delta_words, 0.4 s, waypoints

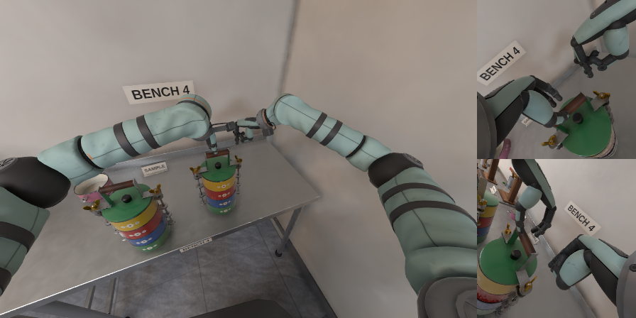R 2 319 471, -30 96 1, -79 -25 57, 0, tips 18 37 68, 14 40 105, 5 37 63. L -77 318 429, 19 98 9, 25 4 -97, 22, tips 13 -22 103, 18 -57 105, 0 -56 105. Base. Camera 629, 1 65 76, 100 -1 0

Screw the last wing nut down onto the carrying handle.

R left 2 down 1 tipaway 0t501500500i500500500m500500500 L left 64 up 9 near 10 tipaway 11 cw 23 tipleft 3 open 3t499501501i500499500m503498500 B500500500
